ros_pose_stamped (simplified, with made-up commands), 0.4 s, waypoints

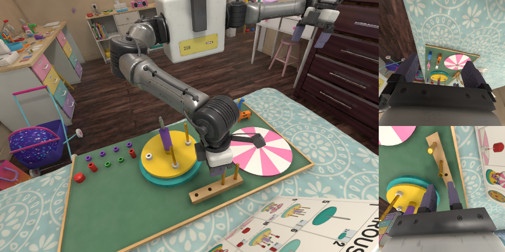R 693 -221 142, -1 0 -100, 98 -17 -1, 26. L 419 322 290, 1 -24 -97, 100 4 0, 94. Base. Camera 926 -345 542, -70 20 -68, 36 93 -9
right_pose: {position: {x: 0.6931, y: -0.2210, z: 0.1424}, orientation: {x: -0.766, y: -0.643, z: 0.002, w: 0.003}}
right_gripper: {position: 0.0260}
left_pose: {position: {x: 0.4192, y: 0.3215, z: 0.2902}, orientation: {x: 0.686, y: 0.717, z: -0.084, w: 0.086}}
left_gripper: {position: 0.0940}
base: {forward: 0.0000, left: 0.0000, turn_left: 0.000}

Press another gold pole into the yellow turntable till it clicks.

right_pose: {position: {x: 0.6944, y: -0.2209, z: 0.1386}, orientation: {x: -0.766, y: -0.643, z: 0.000, w: 0.003}}
left_pose: {position: {x: 0.4191, y: 0.3210, z: 0.2905}, orientation: {x: 0.686, y: 0.717, z: -0.085, w: 0.086}}
